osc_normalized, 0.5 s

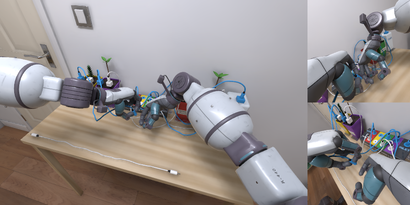R 732 -152 101, -74 31 -59, 66 52 -55, 13, tips 24 34 133, 26 82 135, 9 54 93. L 772 -102 136, 16 -30 -94, -91 33 -26, 1, tips 24 -42 133, 27 -70 136, 9 -56 79. Base. Camera 357 -289 578, 74 18 -65, 25 -97 2

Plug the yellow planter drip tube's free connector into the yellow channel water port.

[-0.064, -0.129, 0.095, -0.130, -0.483, 0.064, 0.78, 0.000, 0.000, 0.000, 0.000, 0.000, 0.000, 0.000, 0.000, 0.000, 0.472, -0.032, 0.196, 0.481, -0.258, -0.509, 1.00, 0.005, -0.050, -0.033, 0.010, 0.045, -0.036, 0.000, 0.000, 0.000, 0.000, 0.000, 0.000]
